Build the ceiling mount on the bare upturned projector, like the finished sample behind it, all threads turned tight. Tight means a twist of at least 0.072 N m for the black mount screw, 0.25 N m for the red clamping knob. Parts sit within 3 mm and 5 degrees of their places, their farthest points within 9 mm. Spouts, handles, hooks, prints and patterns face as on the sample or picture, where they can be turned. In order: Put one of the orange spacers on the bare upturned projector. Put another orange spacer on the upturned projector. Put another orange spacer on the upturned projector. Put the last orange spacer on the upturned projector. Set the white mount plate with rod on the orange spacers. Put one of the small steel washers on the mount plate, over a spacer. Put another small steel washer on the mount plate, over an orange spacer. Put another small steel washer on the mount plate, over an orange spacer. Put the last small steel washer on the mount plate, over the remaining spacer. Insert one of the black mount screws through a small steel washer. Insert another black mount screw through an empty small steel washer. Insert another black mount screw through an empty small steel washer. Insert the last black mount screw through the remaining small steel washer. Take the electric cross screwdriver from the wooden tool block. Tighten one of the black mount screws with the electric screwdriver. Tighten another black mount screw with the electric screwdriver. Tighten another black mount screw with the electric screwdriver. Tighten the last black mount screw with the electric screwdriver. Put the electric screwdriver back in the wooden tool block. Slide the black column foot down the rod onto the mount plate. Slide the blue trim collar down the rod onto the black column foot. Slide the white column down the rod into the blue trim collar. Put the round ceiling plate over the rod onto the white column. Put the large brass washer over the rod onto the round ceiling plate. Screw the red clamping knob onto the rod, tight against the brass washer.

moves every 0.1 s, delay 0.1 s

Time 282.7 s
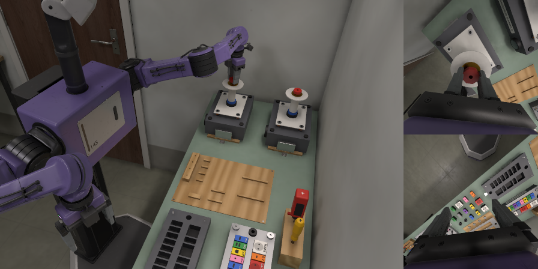C542 R431681366500600500570500571094e352652352 L534711587499600500548500412035e498645512

L499501500500567500500e502506499
L499501500500575500500e502508497
L499501500500578500500e502507498
L499501500499579500500e502508498
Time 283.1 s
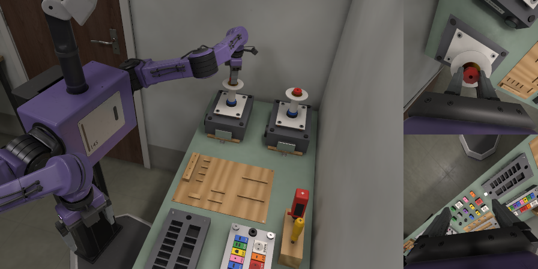C542 R431681366500600500570500571094e352652352 L534711587500600500495500400035e499646511

L499501500499580500500
L499501500499580500500e503510499
L499501500499580500500
L499501500499580500500e503511499
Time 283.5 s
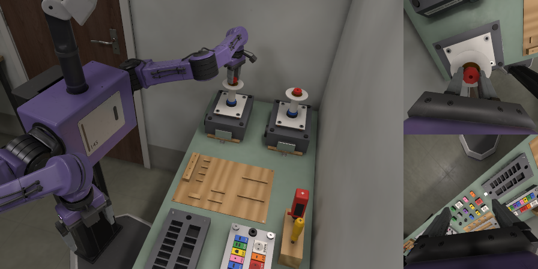C542 R431681366500600500570500571094e352652352 L534711587500600500423500436035e499648511

L499501500499580501500
L499501500499580501500e503512500
L499501500499580501500
L499501500499580501500e503514499
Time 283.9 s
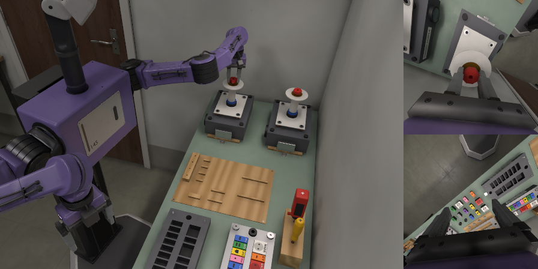C542 R431681366500600500570500571094e352652352 L534711587500600500401500514035e500651510

L499501500500580501500
L499501500500580501500e503514500
L499501501500580501500e503514501
L499501501500580501500e503518500
